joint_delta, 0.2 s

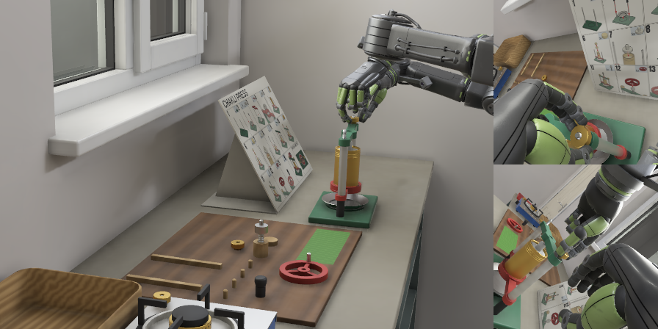R joints 53 31 -32 64 116 -84 -85, 554 -134 207, 11 59 -80, -15 80 58, 30, tips 15 25 124, 21 69 125, 4 70 125, -12 70 122, -28 72 109. L joints 95 -8 -97 64 72 -113 135, 522 -24 218, 2 2 -100, -38 -92 -2, 23, tips 15 -24 124, 24 -62 126, 7 -62 125, -10 -40 66, -21 -39 59. Torso joints 411. Base. Camera -393 1657 588, 57 -78 -25, -80 -59 2

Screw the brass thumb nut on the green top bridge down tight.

R500500500501500500500501t500500500i500501500m500500500r500500500l500500500 L519560485628459582390498t500499500i499501500m500501500r500500500l500500500 B500500500
